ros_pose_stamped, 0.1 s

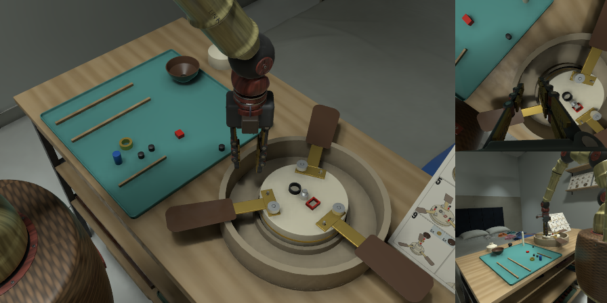R 563 -43 114, 0 -1 -100, 79 -62 0, 34. Base. Camera 135 -542 868, 40 54 -74, 79 -61 -1
pose: {position: {x: 0.5634, y: -0.0430, z: 0.1141}, orientation: {x: 0.899, y: 0.438, z: -0.001, w: 0.003}}
gripper: {position: 0.0344}
base: {forward: 0.0000, left: 0.0000, turn_left: 0.000}

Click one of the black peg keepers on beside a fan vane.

pose: {position: {x: 0.5780, y: 0.0266, z: 0.1050}, orientation: {x: 0.774, y: 0.633, z: 0.002, w: 0.000}}
base: {forward: 0.0000, left: -0.0002, turn_left: 0.000}
